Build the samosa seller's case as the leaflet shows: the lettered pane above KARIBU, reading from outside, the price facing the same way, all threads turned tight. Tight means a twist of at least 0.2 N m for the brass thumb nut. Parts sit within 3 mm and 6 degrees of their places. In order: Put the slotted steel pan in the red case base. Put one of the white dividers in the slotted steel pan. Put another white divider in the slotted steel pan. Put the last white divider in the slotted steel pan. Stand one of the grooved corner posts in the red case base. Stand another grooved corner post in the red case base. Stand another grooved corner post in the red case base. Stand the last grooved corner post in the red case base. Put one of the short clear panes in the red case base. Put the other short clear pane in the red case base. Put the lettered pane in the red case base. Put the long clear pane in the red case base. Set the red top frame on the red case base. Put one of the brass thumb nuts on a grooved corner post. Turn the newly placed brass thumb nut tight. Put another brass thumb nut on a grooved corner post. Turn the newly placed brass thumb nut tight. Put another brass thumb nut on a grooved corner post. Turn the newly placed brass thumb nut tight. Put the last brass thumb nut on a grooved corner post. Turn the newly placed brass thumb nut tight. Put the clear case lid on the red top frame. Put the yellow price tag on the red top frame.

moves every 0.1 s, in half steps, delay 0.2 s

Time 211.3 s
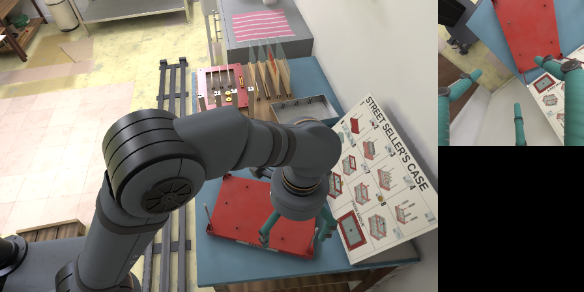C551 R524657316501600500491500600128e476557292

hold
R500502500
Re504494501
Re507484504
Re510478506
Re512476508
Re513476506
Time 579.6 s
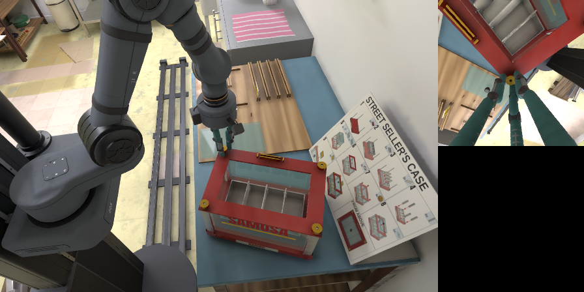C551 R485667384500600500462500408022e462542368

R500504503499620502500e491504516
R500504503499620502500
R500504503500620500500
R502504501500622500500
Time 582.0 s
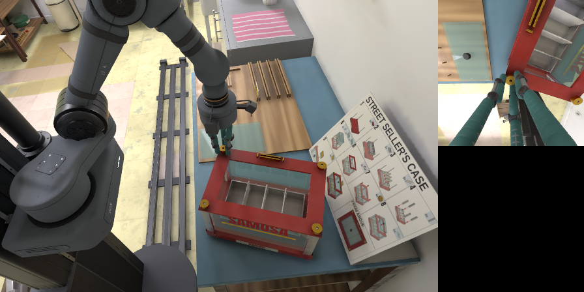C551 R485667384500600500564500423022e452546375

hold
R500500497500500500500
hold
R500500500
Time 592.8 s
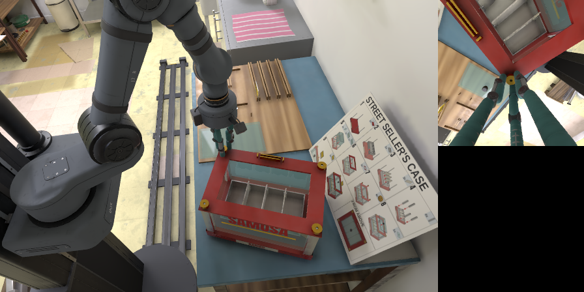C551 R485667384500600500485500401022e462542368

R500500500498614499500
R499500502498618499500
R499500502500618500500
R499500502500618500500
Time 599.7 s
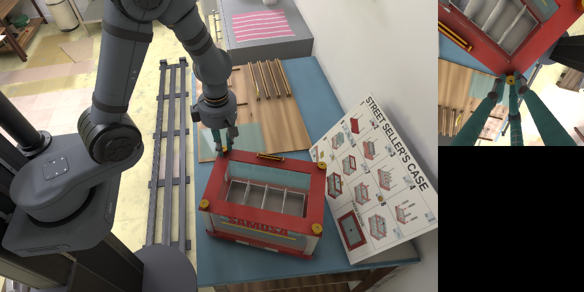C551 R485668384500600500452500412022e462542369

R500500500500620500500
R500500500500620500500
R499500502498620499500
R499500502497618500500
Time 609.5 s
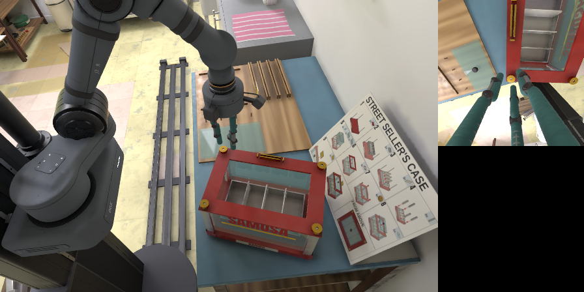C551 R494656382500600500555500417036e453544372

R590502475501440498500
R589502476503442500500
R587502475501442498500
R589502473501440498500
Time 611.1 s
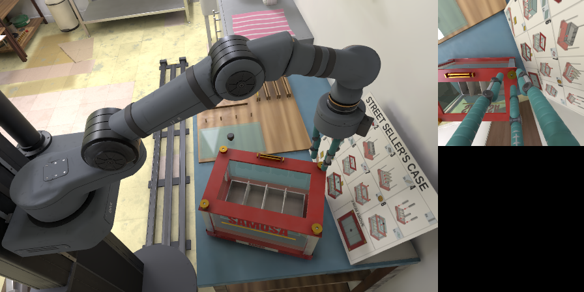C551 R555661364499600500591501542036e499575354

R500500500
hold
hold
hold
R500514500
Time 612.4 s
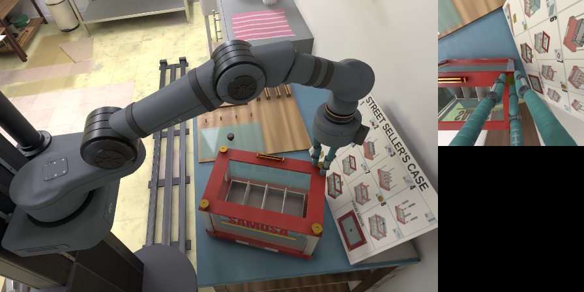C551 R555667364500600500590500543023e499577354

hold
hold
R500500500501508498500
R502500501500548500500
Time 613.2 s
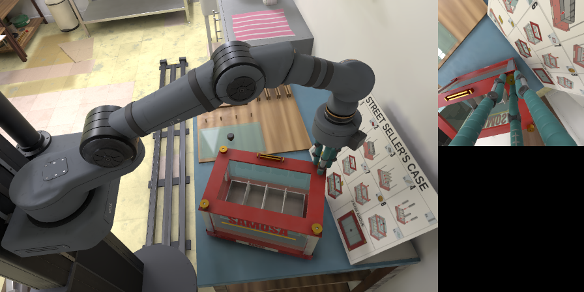C551 R555667364500600501600500491024e499578355

R499500502502624501500e495522509
R500500503500626500500
R503500500498618499500
R500500497499578502500
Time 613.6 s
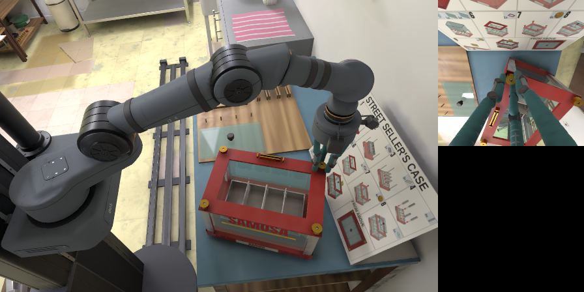C551 R555667364501600500557500418023e498582357

R499500502
hold
hold
R502500501501502498514
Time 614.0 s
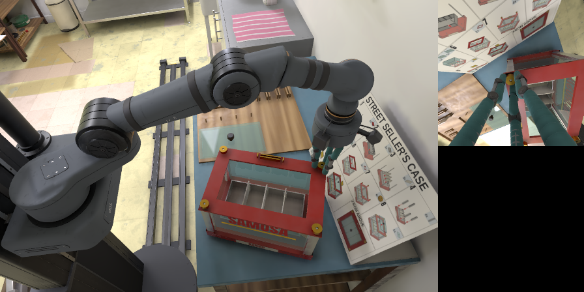C551 R555668364500600500527500404022e498583358

hold
hold
hold
hold
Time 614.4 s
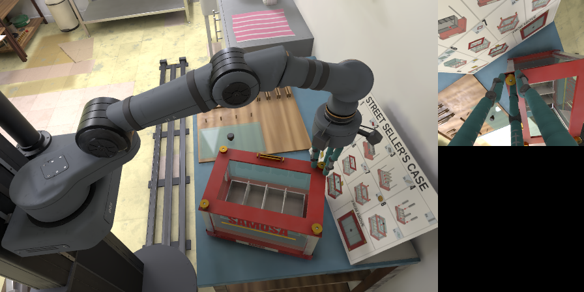C551 R555667364500600501526500404032e497583358

hold
R500484500
R500458500
R497436503500498500500
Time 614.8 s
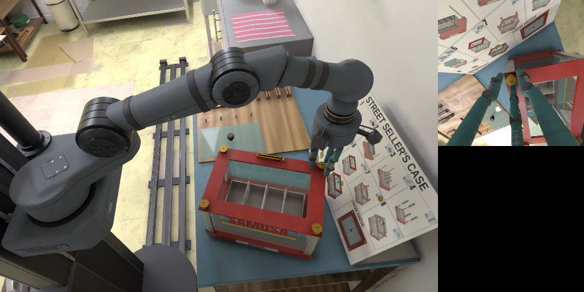C551 R555667364500600501526500404037e497583358

R493428505499496502500
R481446516499490502505
R467482532500480500500
R450514552500472500500
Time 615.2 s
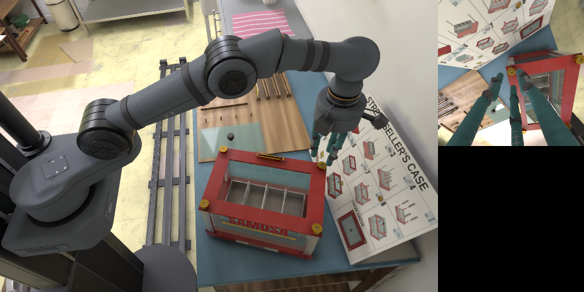C551 R554654365501600500529500404037e496577357

R437534564499464502500
R430544569499460502500
R430548569500458500500
R429548571500456500500
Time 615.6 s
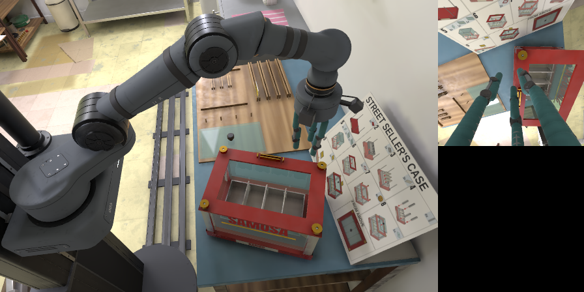C551 R541659378500600500553500415042e485569368

R428546572500456500500
R429546571500458500500
R429548571500458500500
R429548571500458500500
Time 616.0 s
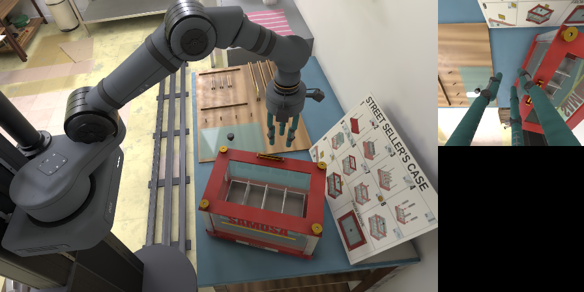C551 R526669394501600500577500437042e476567379

R428548572500458500500
R428548572500458500500
R429548571500456500500
R429548571500456500500
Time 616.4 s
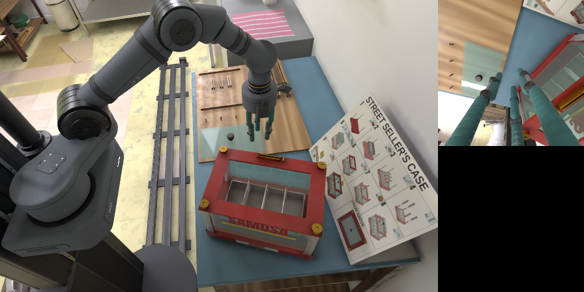C551 R512679407501600500592499460042e470568387

R430546572500458500500e462526554
R432544568500460500500e463530553
R442538558502466501500e469528542
R458536543502474501500e478526531
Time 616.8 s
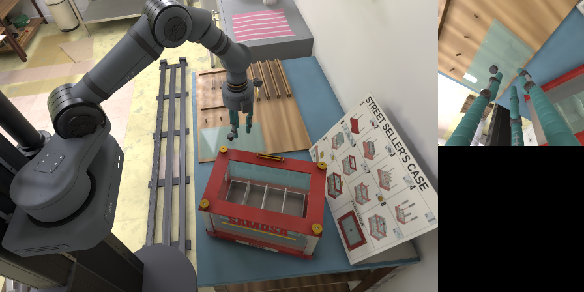C551 R497689423501600500600499492042e463573399

R476538525500486500500e493524523
R490532512500494500500e501522514
R497516503
hold
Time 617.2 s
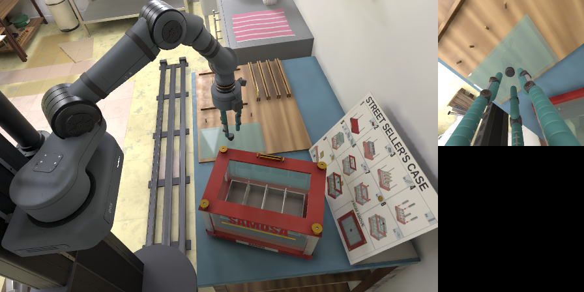C551 R489698431500600499600500508042e458580408

hold
hold
hold
R502516501
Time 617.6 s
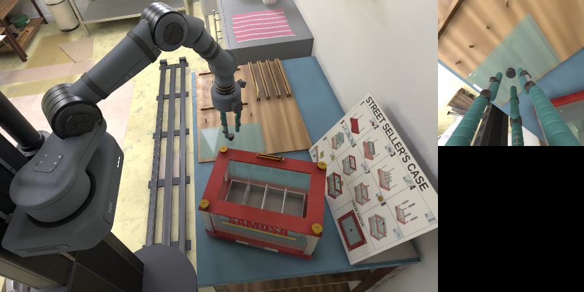C551 R489698431500600500600500508042e458580408

R502530501
R500534500
R502532501
R499530502
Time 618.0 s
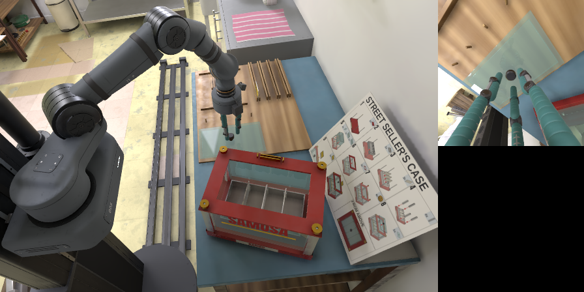C551 R489702431500600500600500508042e459583408

R500524500
R500514500
hold
hold
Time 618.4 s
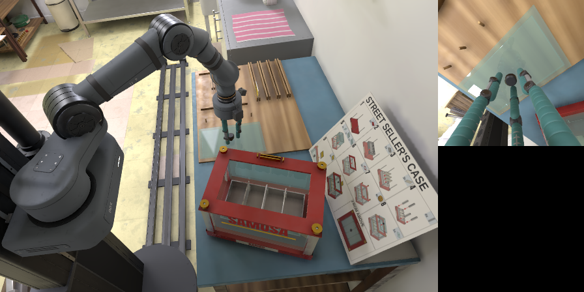C551 R489708431500600500600500508042e460588409

R500500500500500500460
R500500500500500500460
R500500500500500500460
hold
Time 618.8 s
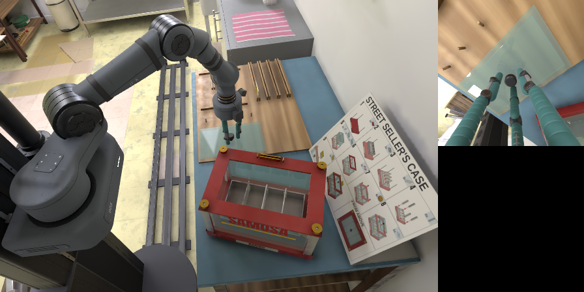C551 R489708431500600500600500508038e460588409

hold
hold
hold
hold
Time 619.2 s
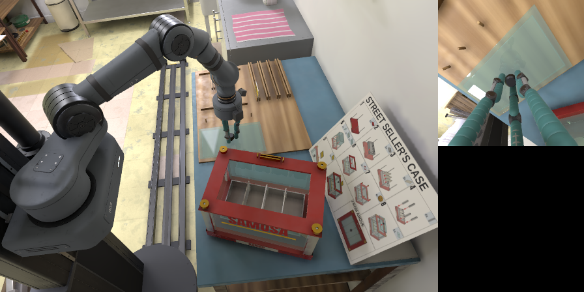C551 R489708432500600500600500508027e460588409

hold
hold
R500476500
R500448500
R502418501
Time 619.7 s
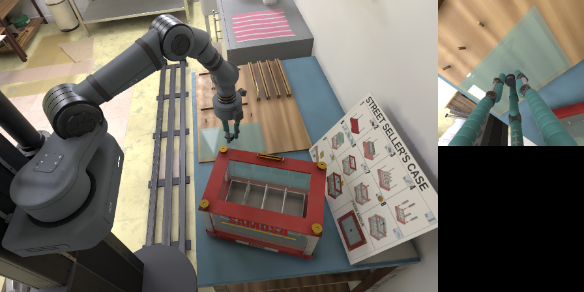C551 R489708431500600500600500508027e460588409

R498400499
R500388500
R501384498
R505382488
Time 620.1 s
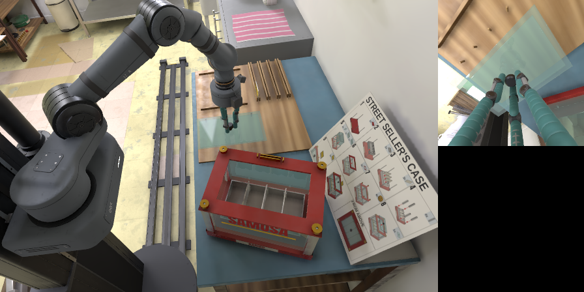C551 R489690432501600500600499508027e457576407

R508384475500502500500
R515394455502506501500
R522410432499510502500
R530438410499512502500
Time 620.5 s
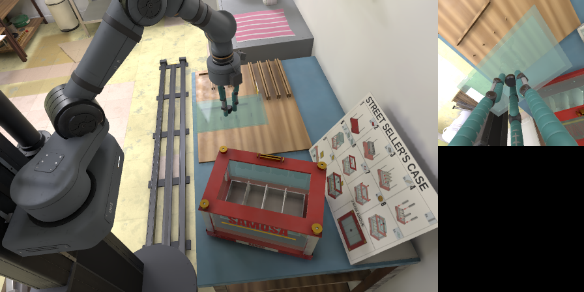C551 R490666428501600500600499507027e451560400

R534464395500514500500
R535484388500514500500
R535494388499514502500
R535500388499514502500e523496446
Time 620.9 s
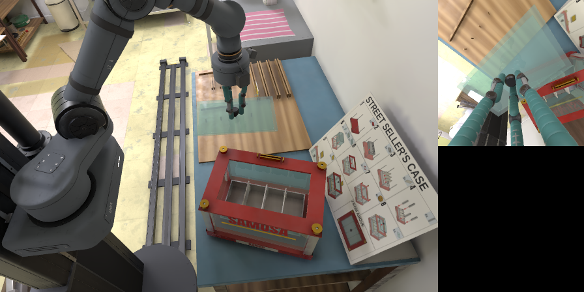C551 R496654408501600501600499498027e451550387

R535502388499516502500
R534502390498516499500
R535502388498514499500
R535502388500514500500
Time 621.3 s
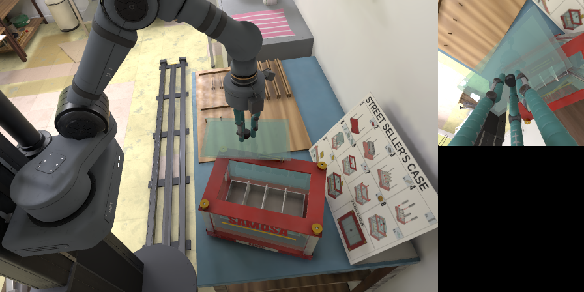C551 R504655384500600501599500487027e456548375

R534502392500514500500
R530500407498512499500
R523502427498510499500
R513514454
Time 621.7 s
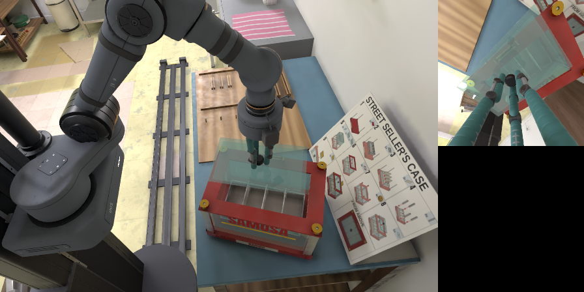C551 R512656358500600501597500476027e464548359

R508524475500504500500
R502516491
R500504497
hold
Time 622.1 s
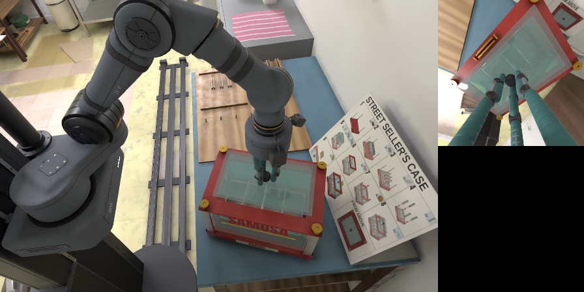C551 R514660351500600501596500473027e467550355

hold
hold
R497510500497500500500
R496520499
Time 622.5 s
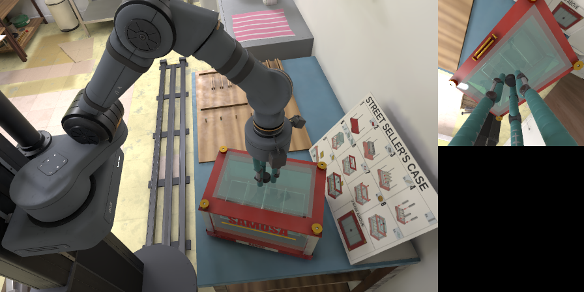C551 R514660351500600501596500473027e467550355

R496522499
R497516500
R499512502
R500510500
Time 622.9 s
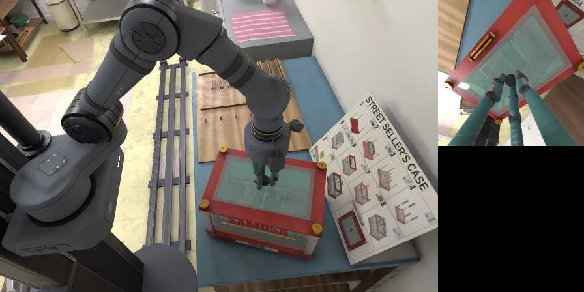C551 R514664351500600499596500473027e469552356

R500506500
hold
hold
hold
hold
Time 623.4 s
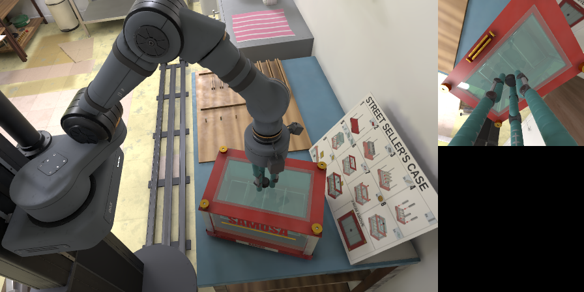C551 R514666351500600499596500473027e470553356

R500502500500500500513
hold
hold
hold
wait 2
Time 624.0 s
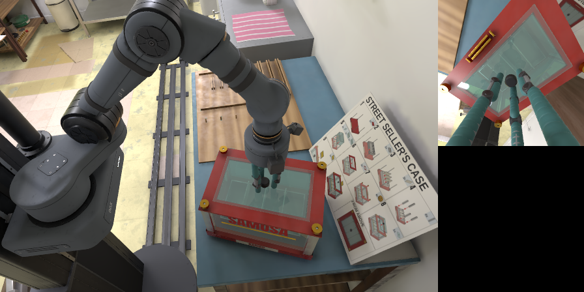C551 R514666351500600499596500473040e470553356

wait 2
R500470500
R500442500500500500490
R499432502
R499442507500498500500
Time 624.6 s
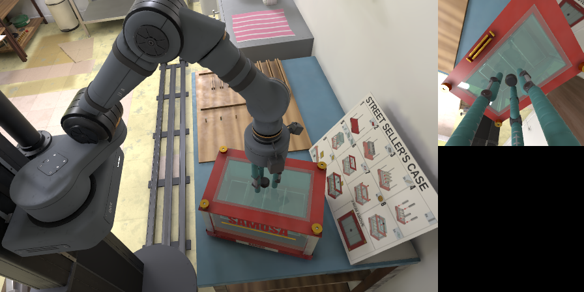C551 R514662351500600499596499473040e467550356

R506468526500496500500
R511494549500492500500
R515514578499488502500
R518522602499486502500
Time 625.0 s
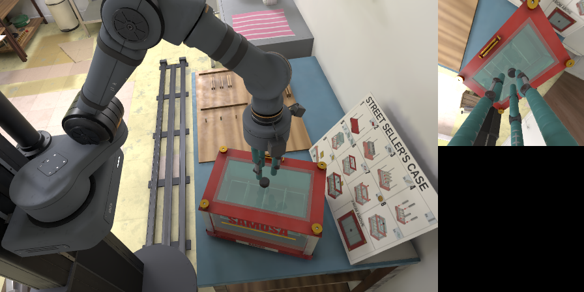C551 R514652355501600499597499475030e464547359

R519528616500484500500
R521528618501482498500
R521528618503482500500
R522528619503482500500
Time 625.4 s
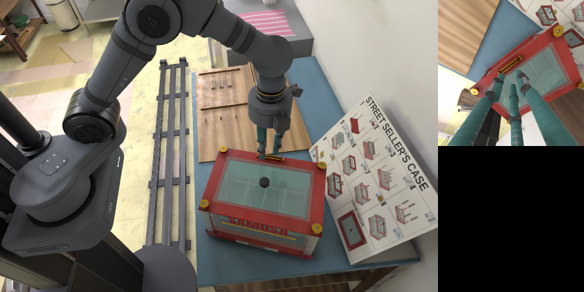C551 R518656374500600499599500484030e468552368

R522534619501482498500
R522540616501484498500
R520556606503486500500
R519576592503486500500
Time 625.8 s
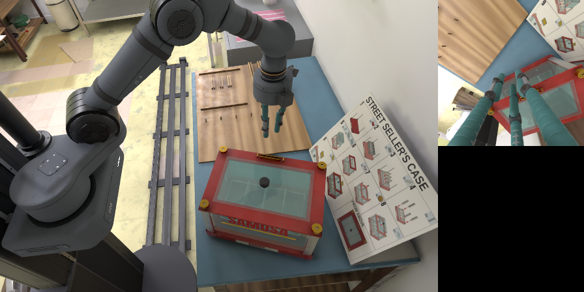C551 R522662399500600499600500497030e473562381

R515596568503490497500
R512606544503494497500
R506590521
R505566507504498498500e503550505
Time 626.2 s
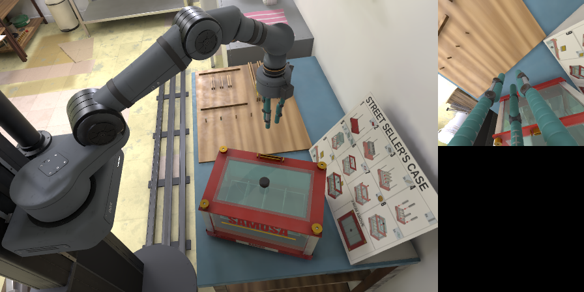C551 R525678419499600499600501507030e479580393

R504534501
R502510501501500498500
hold
R501500498
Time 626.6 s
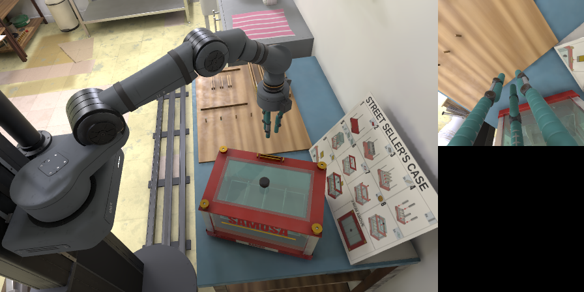C551 R526693422500600500600500509030e481592396

hold
hold
B500503500
B500511500
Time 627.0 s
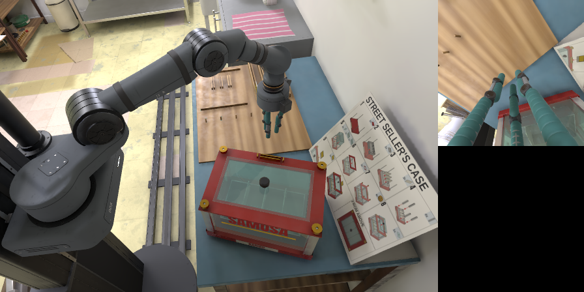C551 R526693422500600500600500508030e481592395

B500523500
B500535500
B500545500
B500553500
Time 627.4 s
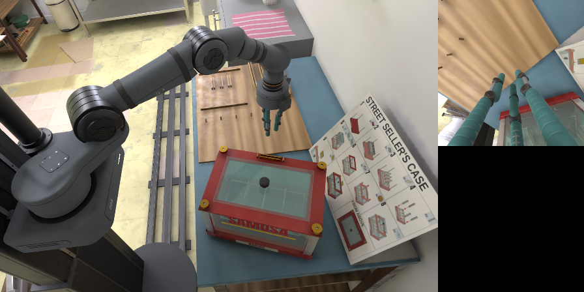C551 R526692426500600500600500508030e481592400

B500560500
B501564499
B501566499
B500566500
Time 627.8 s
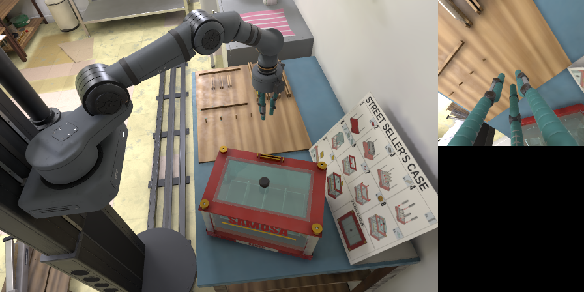C551 R523692452500600500600500508030e478592429

B500563500
B500557500
B500550500
B500541500
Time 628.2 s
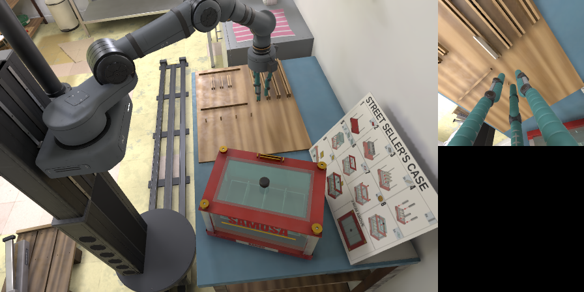C551 R521693480500600500600500508030e476592456

B500531500
B500519500
B500508500
hold
